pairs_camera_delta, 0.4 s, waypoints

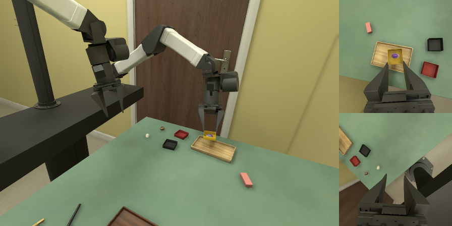R -172 -5 527, 20 92 33, -95 27 -16, 45. L 138 56 577, -9 99 -15, -98 -6 20, 39. Camera 334, 6 -91 -41

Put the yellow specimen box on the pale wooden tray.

R: rotation rx=+0.1 ry=+0.0 rz=-0.1 | L: position x=+1 y=+15 z=+7 rotation rx=+0.8 ry=-0.6 rz=+0.1 grip=-3
